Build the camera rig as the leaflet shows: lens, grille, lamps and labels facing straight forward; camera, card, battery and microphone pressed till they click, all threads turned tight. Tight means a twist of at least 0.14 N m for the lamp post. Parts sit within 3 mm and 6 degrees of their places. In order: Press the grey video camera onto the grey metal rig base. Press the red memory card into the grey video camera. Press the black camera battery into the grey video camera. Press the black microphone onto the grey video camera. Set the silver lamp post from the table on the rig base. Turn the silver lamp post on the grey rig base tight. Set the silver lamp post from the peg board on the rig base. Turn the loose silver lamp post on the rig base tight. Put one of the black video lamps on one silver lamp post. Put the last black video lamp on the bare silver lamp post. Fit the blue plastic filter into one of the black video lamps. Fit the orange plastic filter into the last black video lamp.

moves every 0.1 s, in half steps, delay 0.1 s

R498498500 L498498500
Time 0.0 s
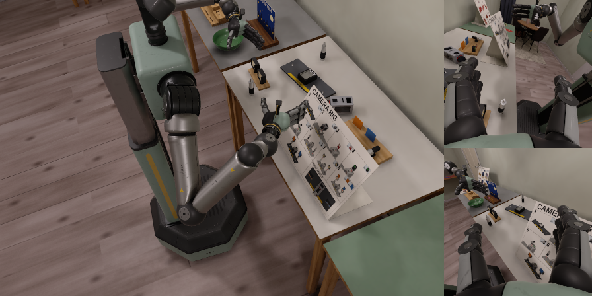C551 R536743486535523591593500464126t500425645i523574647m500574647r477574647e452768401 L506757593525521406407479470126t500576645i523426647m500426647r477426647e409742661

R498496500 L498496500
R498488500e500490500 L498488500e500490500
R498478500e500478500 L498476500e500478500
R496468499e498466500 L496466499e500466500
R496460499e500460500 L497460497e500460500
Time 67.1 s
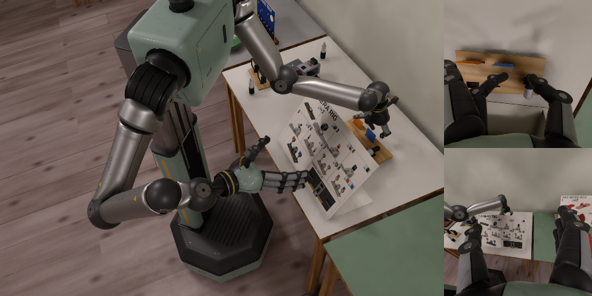C551 R523690389584523549550500413126t500425645i523574647m500574647r477574647e404715377 L627796488520598506545496411033t500527645i523399631m500475646r477398629e537724499

L486522462
L491512482498502501500
L496502497
hold
hold
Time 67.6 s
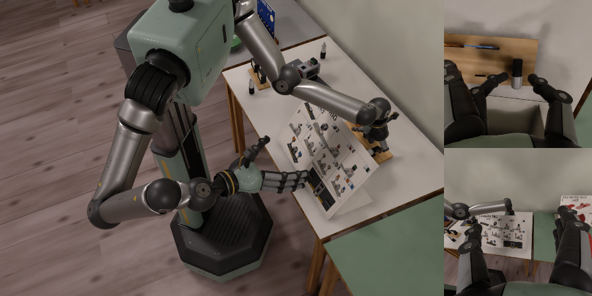C551 R523690389584523549550500413126t500425645i523574647m500574647r477574647e404715377 L624801478516598507542500409033t500527645i523399631m500475646r477398629e537721495

hold
hold
L500498504
L501500506
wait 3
L496514502501498502500
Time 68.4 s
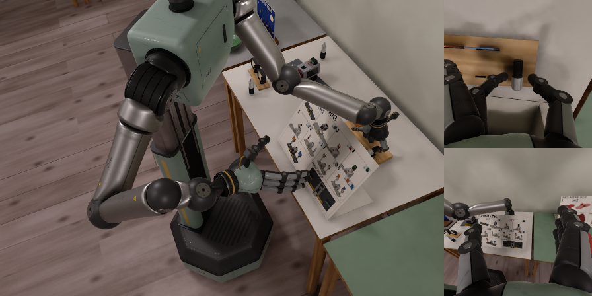C551 R523690389584522549550500413126t500425645i523574647m500574647r477574647e404715377 L624801478516598507542500409033t500527645i523399631m500475646r477398629e537721495

L494530501
L494536501
L496530502
L498518501
hold
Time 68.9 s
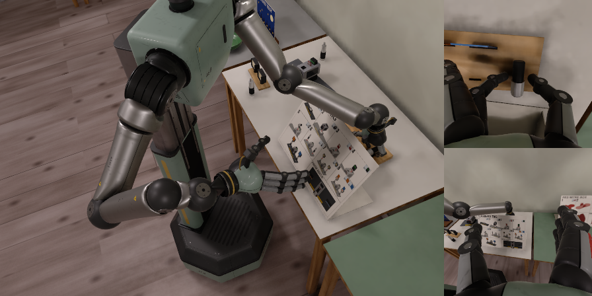C551 R523690389584523549550500413126t500425645i523574647m500574647r477574647e404715377 L623809478515599508543501410033t500527645i523399631m500475646r477398629e539720495

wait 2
Lt500499500i500498498m500501500
Lt500495500m500505500
Lt500492500m500508500
Lt500489500i500498498m500511500
Lm500508500
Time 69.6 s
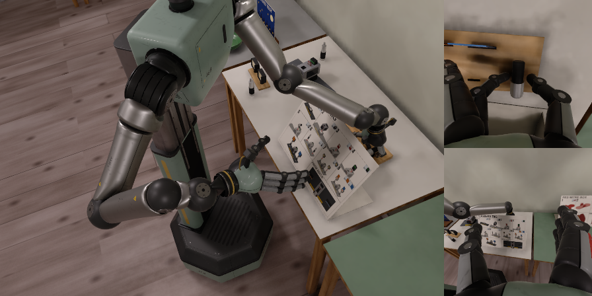C551 R523690389584522549550500413126t500425645i523574647m500574647r477574647e404715377 L623809478515599508543501410023t500522645i523399631m500481647r477398629e539720495

Lt500492498i500499499m500512496r500502502
Lt500482492i500501501m500529485r500506505
Lt500472484i500504503m500543471
L499496503t500471483i500506505m500543470r500506505
L500488504t500469482i500507505m500544469r500506505
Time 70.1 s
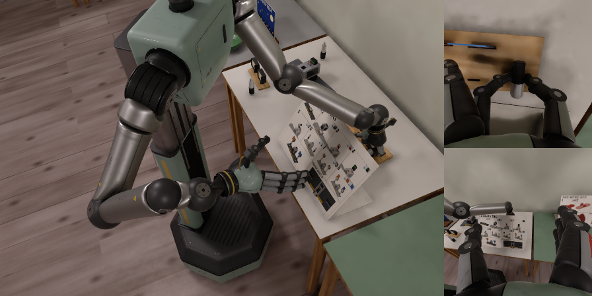C551 R523690389584522549550500413126t500425645i523574647m500574647r477574647e404715377 L623809478515599508543501410014t500517644i523403634m500485646r477403633e539720495

L498478505t500470483i500507505r500507505
L497472504i500506504r500507505
L496468502i500506504m500545469r500506504
L499470503i500505503r500506504
L499476503
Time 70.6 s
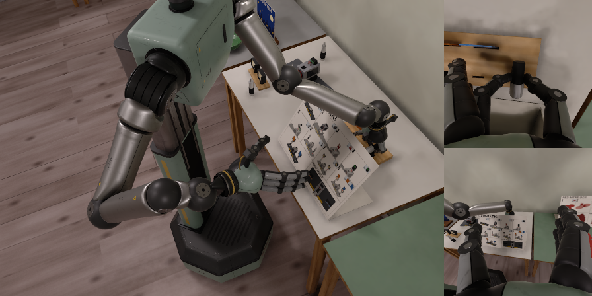C551 R523690389584522549550500413126t500425645i523574647m500574647r477574647e404715377 L623803478516598508543500410013t500516644i523412640m500485646r477411640e538721494

L499484503
Li500503501r500501500
hold
Li500503502
L498494505t500471484i500505502r500503501
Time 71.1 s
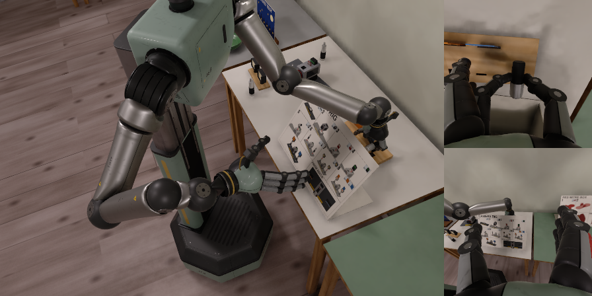C551 R523690389584522549550500413126t500425645i523574647m500574647r477574647e404715377 L623800478515598508543500410013t500516644i523417643m500485646r477415642e538721494

L497480517i500504502r500504502
L495466536499498498500i500502501r500505502
L490458563497498495500i500502501r500505502
L486460585495500489500e466554563
L482464600493502486500e454564583
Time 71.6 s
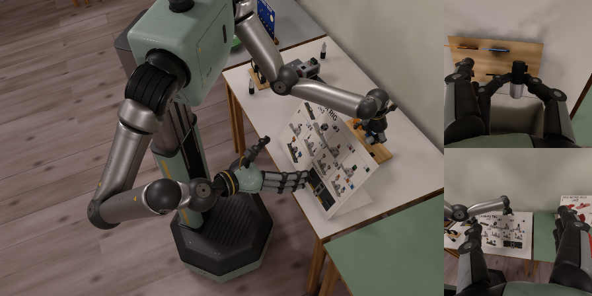C551 R523690389584522549550500413126t500425645i523574647m500574647r477574647e404715377 L622793487519598506544497410013t500516644i523421645m500485646r477421644e532729502

L479472604494502483500e442554573
L480476605495500480500
L479480604496498478500
L477484604498498479500
L475486608501498479500e419520506
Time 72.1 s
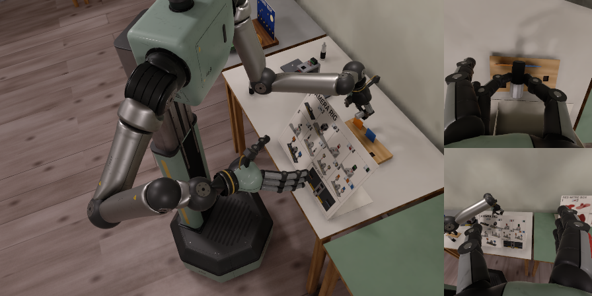C551 R523690390584523549550500413126t500425645i523574647m500574647r477574647e404715377 L618787512534594501542486410013t500516644i523422645m500485646r477422645e517739514

L472488607503498483500e425518523
L469492604505498488500e436514533
L468494603506496495500e453510536
L466494599507496501500
L461494597508496507500
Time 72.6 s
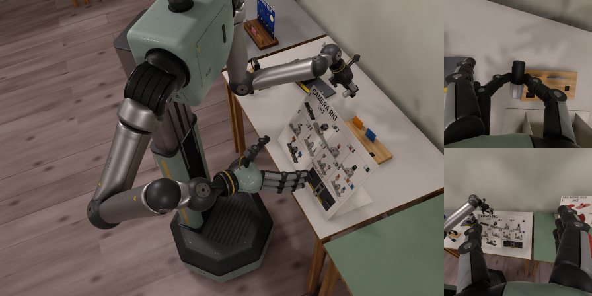C551 R523690389584522549550500413126t500425645i523574647m500574647r477574647e404715377 L609784543545589506542485411013t500516644i523422645m500485646r477422645e498743523

L454494593506496513500
L449492592504496518500
L445490589502496521500
L440488592500496522500
L438490583500496522500
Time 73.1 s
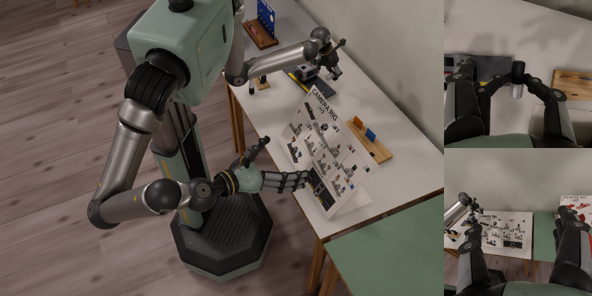C551 R523690389584522549550500413126t500425645i523574647m500574647r477574647e404715377 L597782566533594511546494412013t500516644i523422645m500485646r477422645e495744537

L433488582498496523500
L431488578496498520500
L428494575496498515500
L432504566496498511500
L448514548
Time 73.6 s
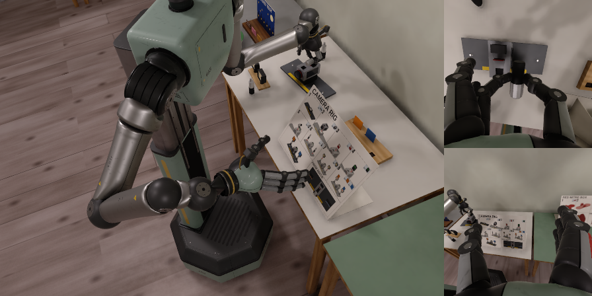C551 R523690390584523549550500413126t500425645i523574647m500574647r477574647e404715377 L576780589515598509549501413013t500516644i523422645m500485646r477422645e491743549

L469522528
L486516513501500502500
hold
hold
hold
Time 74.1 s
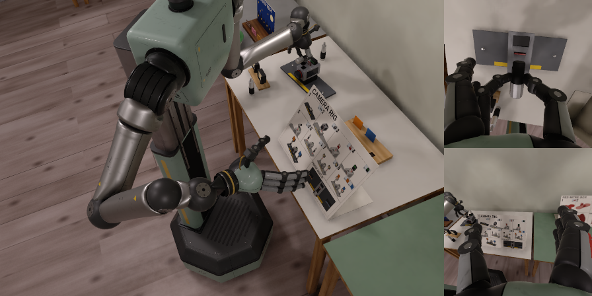C551 R523690389584523549550500413126t500425645i523574647m500574647r477574647e404715377 L570783594513599508550501413013t500516644i523422645m500485646r477422645e490744546

L499506503
L501514502
L502516499
L500514500503500501500
hold
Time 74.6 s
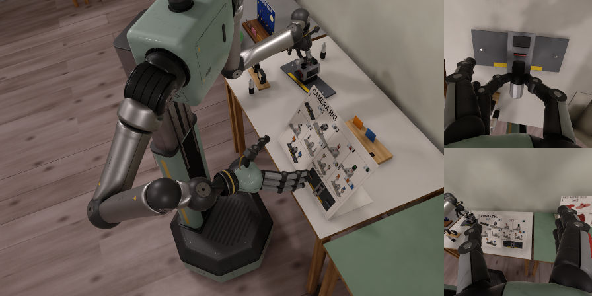C551 R523690389584523549550500413126t500425645i523574647m500574647r477574647e404715377 L571786594513599509550501413013t500516644i523422645m500485646r477422645e491744545

L499502503500500500500
hold
hold
hold
hold
L498498501
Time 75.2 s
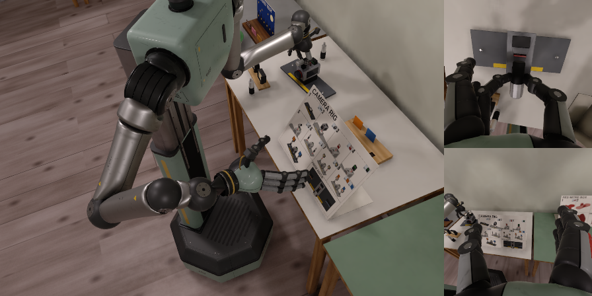C551 R523690389584523549550500413126t500425645i523574647m500574647r477574647e404715377 L571787594512599509550502413013t500516644i523422645m500485646r477422645e491744544

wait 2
L498500501
L498504501
L498506501499500498500
L498508501
L498510501
L499510503
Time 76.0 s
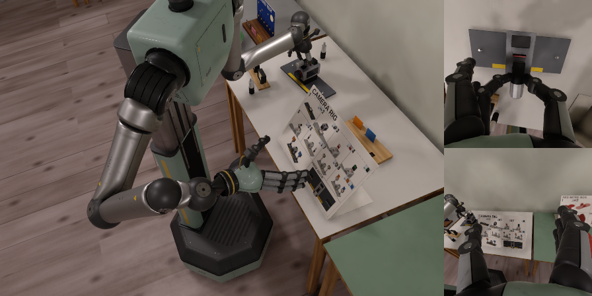C551 R523690389584523549550500413126t500425645i523574647m500574647r477574647e404715377 L571789594513599509549501413013t500516644i523422645m500485646r477422645e492744542

L497512504
L497510504
L496508502
L498508501498500501500
L499508503
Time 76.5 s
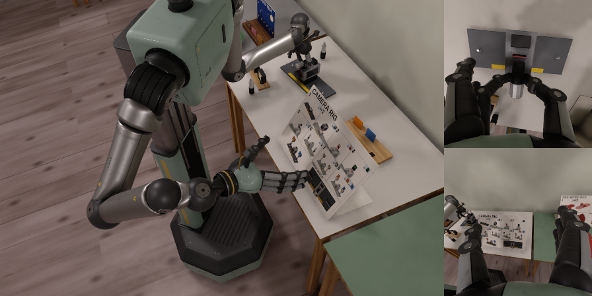C551 R523690389584522549550500413126t500425645i523574647m500574647r477574647e404715377 L571790594513599509550501413013t500516644i523422645m500485646r477422645e492744541

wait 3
L498510501
L498512501
L498514501
L499516503
L498516501
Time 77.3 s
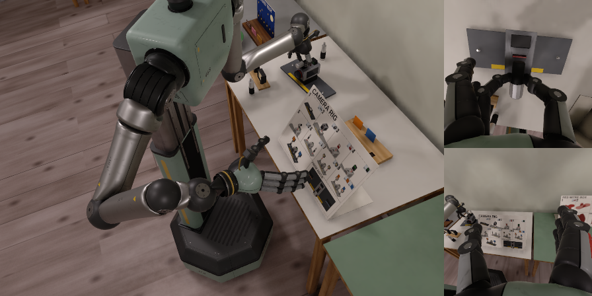C551 R523690389584522549550500413126t500425645i523574647m500574647r477574647e404715377 L571790594513599509550501413013t500516643i523422645m500485646r477422645e493744541

L498516501
hold
L499516503
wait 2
L498508501
L498500501
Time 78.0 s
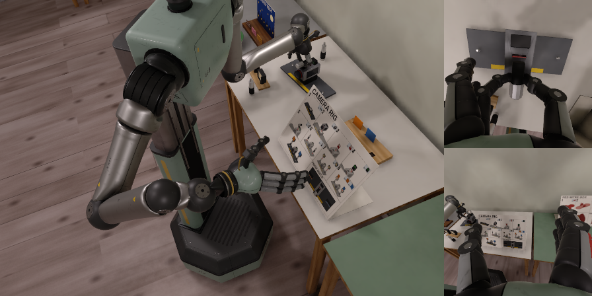C551 R523690389584522549550500413126t500425645i523574647m500574647r477574647e404715377 L571790594513599509550501413013t500515643i523422645m500485646r477422645e493744540

L498496501
L498494501500500500500
hold
hold
Lt500484493m500526488
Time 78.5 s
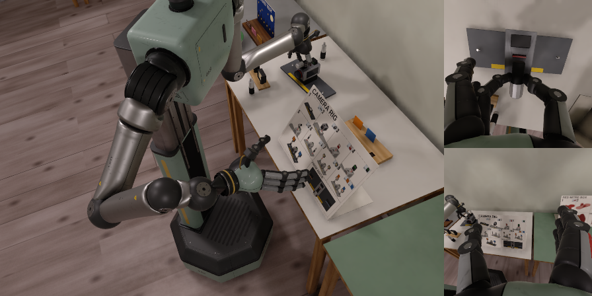C551 R523690390584523549550500413126t500425645i523574647m500574647r477574647e404715376 L571790594513599509550501413013t500516644i523422645m500484646r477422645e492744541

Lt500499500m500501500
Lt500501500m500499500
hold
Lt500500499m500501499
Lt500501499m500501499
Lt500505499i500498499m500497499r500498499
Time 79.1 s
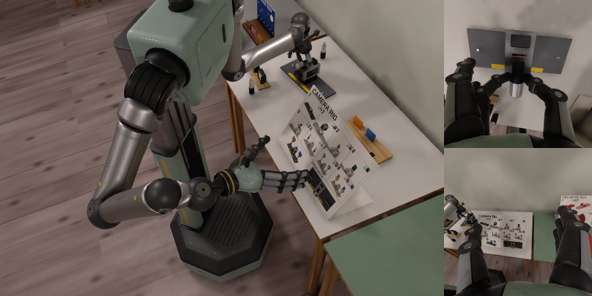C551 R523690389584523549550500413126t500425645i523574647m500574647r477574647e404715377 L571790594513599509550501413019t500518644i523422645m500481647r477422645e492744542

Lt500511500i500487493m500491499r500488494
Lt500513501i500483490m500487499r500483491
Lt500510501i500483489m500491500r500486492
Li500487491r500488491
Li500491493r500492493
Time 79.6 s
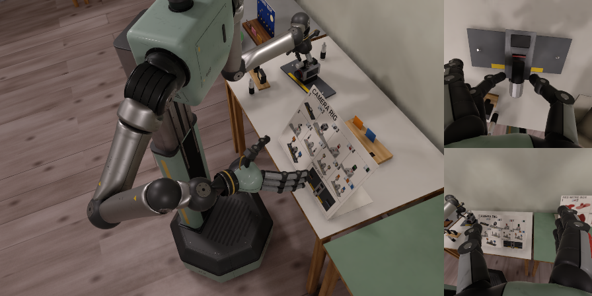C551 R523690389584523549550500413126t500425645i523574647m500574647r477574647e404715377 L571789594513599509550501413042t500530644i523404634m500470646r477405636e492744542

L499492503i500494495r500492494
L499480503
L503470505498498501500
L512464510498496501500
L531466527499488498500
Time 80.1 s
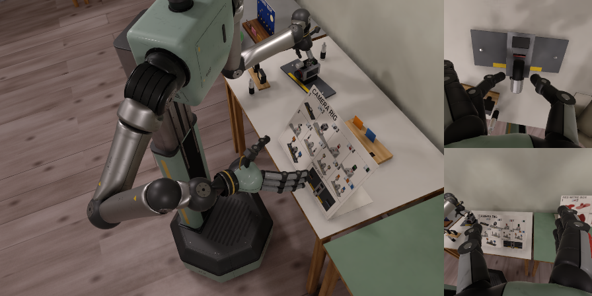C551 R523690389584522549550500413126t500425645i523574647m500574647r477574647e404715377 L572784595512599508551501414043t500531644i523398630m500470646r477398629e492744547

L557474548499478494500
L574486564500468491500
L576500574501462488500
L569510582498458492500
L561520588491456500500
